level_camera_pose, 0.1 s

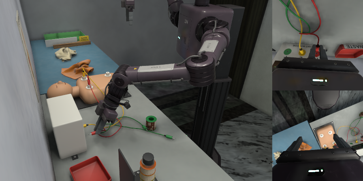R -39 232 1258, 0 100 0, 17 0 -98, 110. L -165 588 697, -44 87 -23, 45 0 -89, 13. Base. Camera 1448, 0 49 87, 100 -1 0
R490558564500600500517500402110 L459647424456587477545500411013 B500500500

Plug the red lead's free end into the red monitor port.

L457647424455587477544500410000
